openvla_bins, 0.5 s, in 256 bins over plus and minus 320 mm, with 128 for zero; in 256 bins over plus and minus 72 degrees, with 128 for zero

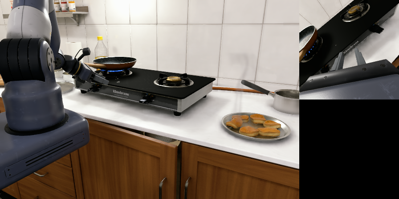R -200 -84 1015, 70 32 64, 50 41 -76, 36. Base. Camera 1242, -1 -95 -33

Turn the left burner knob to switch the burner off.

102 138 152 159 111 138 83 128 128 128
